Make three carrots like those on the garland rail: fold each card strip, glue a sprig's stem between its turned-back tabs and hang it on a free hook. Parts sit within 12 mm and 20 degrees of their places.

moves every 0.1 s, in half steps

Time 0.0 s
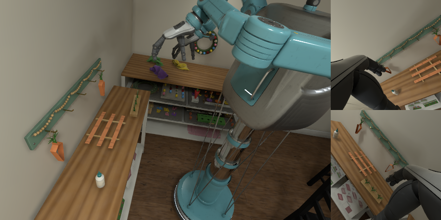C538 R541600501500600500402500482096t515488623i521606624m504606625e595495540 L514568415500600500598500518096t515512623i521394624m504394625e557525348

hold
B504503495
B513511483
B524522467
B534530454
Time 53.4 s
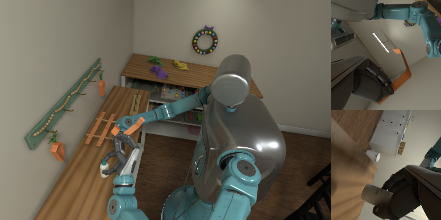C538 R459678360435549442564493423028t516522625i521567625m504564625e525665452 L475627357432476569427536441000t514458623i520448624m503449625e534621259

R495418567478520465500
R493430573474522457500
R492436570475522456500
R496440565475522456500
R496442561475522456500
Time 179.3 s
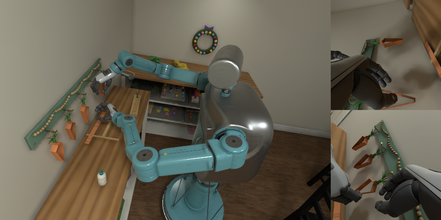C538 R432643447469595502431479431012t516532624i521559626m504559625e517626500 L433668431414551506518542411026t515474624i521432626m504433625e503636339

R496596551509478509500t500504500i500494500m500495500 L514516483529468472500e506522502
R497594554509480504500t499504500i500494500m500495500 L518520485532466478500e511542505
R499594558509484501500t499504500i500494500m500495500 L522522489535466488500e518556510
R500592559507486497500t500504500m500495500 L524522490535464495500e520562517
R499590558507490493500t500504500m500497500 L529520493536464501500e526566526
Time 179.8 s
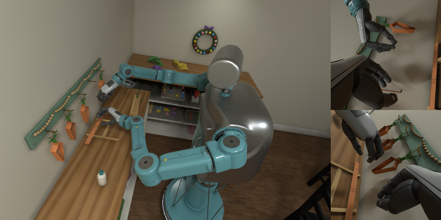C538 R432667462467594503443483420000t515538624i521551626m504551626e524638508 L439673427422562499549561438026t515474624i521432626m504433625e506647341

R492592553507492490500t500504500 L526524498535464505500e528564537
R483594542506494492500t500504500 L510536507532466510500e530558555
R474596531503496495500t500501499i500498499 L492550519528470509500e528550571
R469586517t501505498i499495498m500498499 L477552526517480507500e523530572
R468568507t501509497i499493497m500497498 L470546525
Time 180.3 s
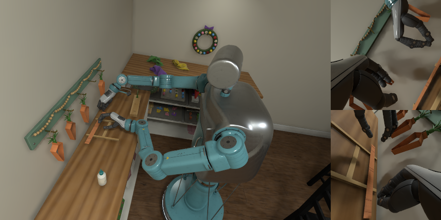C538 R427689470472596505445488417000t515540624i521550625m504550625e522644501 L438683430419558494557575466026t515474624i521432626m504433625e513660355

R480536501t500504499i499497499m500499499 L477526516
L491510506
Ri500497499
hold
hold
R498516499 L492514497
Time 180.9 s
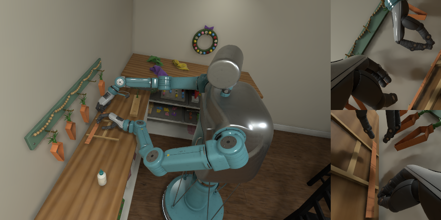C538 R425694470471596505445488417000t515541624i521550626m504550625e520644496 L436686432419558493556575467026t515474624i521432626m504433625e514660360

R500530497503500500500 L485526494
R501532496 L488522496
R501524496 L494508498
R501518498
R500514500
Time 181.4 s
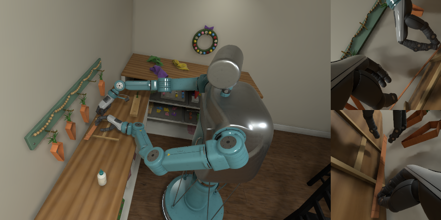C538 R425700470472596507445489417000t515541624i521550626m504550625e519646493 L433690431419558493556575466026t515474624i521432626m504433625e515661361

R500508500
R500504500
R500502500
Rt501502499i500498499
hold
L491500499503500500500
L477502498507500500500
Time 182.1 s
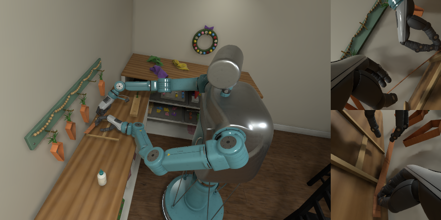C538 R425701470472596506445489417000t515541624i522550625m504549625e519646492 L433690431419558494557576467026t515474624i521432626m504433625e515661361

L465504498507500500500
L462504498504502501500
L464502499503502500500
L469502503
L477500501
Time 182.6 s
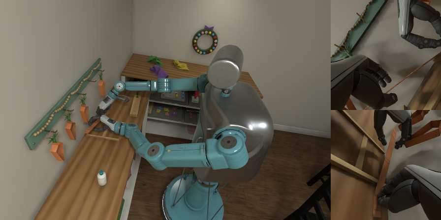C538 R425701470472596507445489417000t515541624i522550625m504549625e519646492 L424690431419558497556577470026t515474624i521432626m504433625e515658366

hold
L496500499
Ri499497499
Lt500495500i500506500m500505500
hold
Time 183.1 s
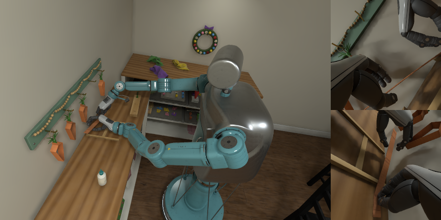C538 R425701469472596506445489417000t515540624i521550625m504549625e519646492 L422690431419558497556577470024t515473624i521434626m504433625e515658368

Ri500498499 Lt500495500i500506500m500505500
Lt500496500i500504500m500504500
Lt500501500i500502500m500501500
Lt501491498i499507498m500503499
Lt500499500i500501500m500501500
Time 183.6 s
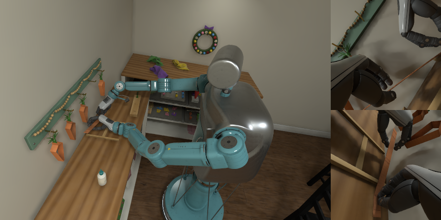C538 R425701470472596506445489417000t515540624i521550625m504549625e519646492 L422690431419558497556577470013t515468624i521440626m504439625e515658368

Lt500495499i500504499m500502500
R500496500 Lt501486495i499510496m500505498
R501488498 L500498500t503472487i499520491m500511495
R503476500 Lt504468482i498523488m501512494
R506468499 L500498500t504472485
